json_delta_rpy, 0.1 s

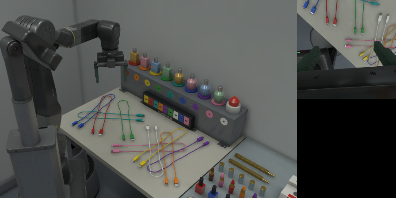R 337 -281 305, 1 0 -100, -2 -100 0, 110. Base. Camera -969 -167 1068, 81 -18 -55, -20 -98 2

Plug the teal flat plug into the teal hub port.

{"arm": {"position": {"x": -3.9, "y": -9.5, "z": 4.2}, "rotation": {"roll": -0.2, "pitch": -1.8, "yaw": -5.2}, "grip": 0.64}}
